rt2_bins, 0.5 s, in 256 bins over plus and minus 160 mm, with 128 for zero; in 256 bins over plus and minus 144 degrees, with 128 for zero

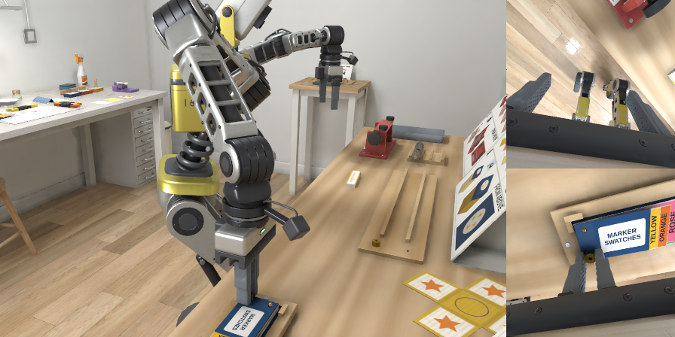R -13 -664 39, 0 0 -100, -56 -83 0, 15. L 375 149 167, 0 0 -100, 0 -100 0, 110. Base. Camera -98 -1232 435, 15 93 -33, 99 -16 1

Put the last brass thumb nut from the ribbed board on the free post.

0 128 128 132 128 128 129 188 128 128 128 128 128 128 0 128 128 128
